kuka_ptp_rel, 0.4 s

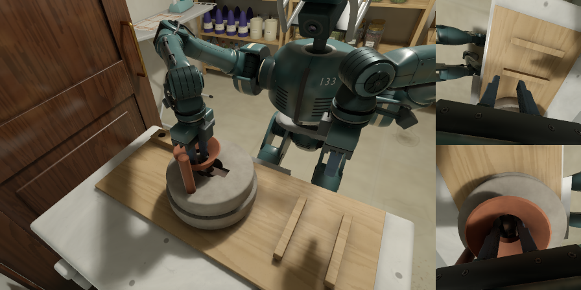R joints 129 30 -114 87 123 -89 139, 481 -150 146, 0 0 -100, -100 -1 0, 32. L joints 145 33 -121 101 -46 88 -34, 400 150 190, 0 -1 -100, 100 3 0, 33. Torso joints 254. Base. Camera 814 160 588, -60 -44 -67, -53 84 -8

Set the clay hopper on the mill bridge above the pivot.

R: PTP_REL {A1 -0.53, A2 -2.26, A3 0.77, A4 -0.71, A5 0.44, A6 0.37, A7 1.59}
R: GRIP(40.3)
